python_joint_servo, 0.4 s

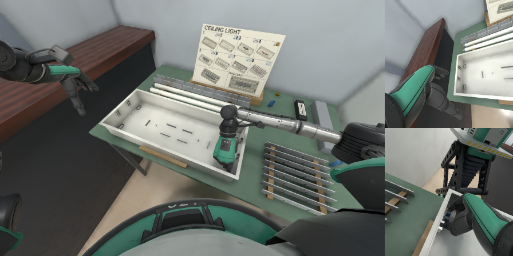R joints 49 51 -74 107 95 -100 -88, 257 -192 48, -16 -27 -95, -86 51 0, 9, tips 15 31 124, 15 65 125, 6 45 63, -10 43 56, -22 42 51. L joints 27 39 -1 124 39 -104 23, 461 284 272, 0 0 -100, -100 0 0, 96, tips 15 12 123, 21 -106 124, 4 -106 125, -13 -107 122, -28 -104 102. Torso joints 330. Base. Head -7 51. Camera 95 -10 557, 58 -8 -81, -13 -99 1
right.servo_j([0.860, 0.885, -1.284, 1.868, 1.664, -1.738, -1.534])
right.gripper.move(0.009)
right.move_thumb(0.015, 0.031, 0.124)
right.move_index(0.015, 0.065, 0.125)
right.move_middle(0.006, 0.045, 0.063)
right.move_ring(-0.010, 0.043, 0.056)
right.move_little(-0.022, 0.042, 0.051)
left.servo_j([0.472, 0.689, -0.021, 2.170, 0.686, -1.807, 0.393])
left.gripper.move(0.096)
left.move_thumb(0.015, 0.012, 0.123)
left.move_index(0.021, -0.106, 0.124)
left.move_middle(0.004, -0.106, 0.125)
left.move_ring(-0.013, -0.107, 0.122)
left.move_little(-0.028, -0.104, 0.102)
torso.move(0.330)
base.move(0.000, 0.000, 0.000)
head.move(-0.130, 0.896)

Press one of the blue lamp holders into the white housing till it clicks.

right.servo_j([0.854, 0.881, -1.288, 1.860, 1.656, -1.731, -1.541])
right.gripper.move(0.000)
right.move_thumb(0.020, 0.070, 0.104)
right.move_index(0.023, 0.025, 0.103)
right.move_little(-0.021, 0.042, 0.051)
base.move(0.000, 0.000, 0.001)
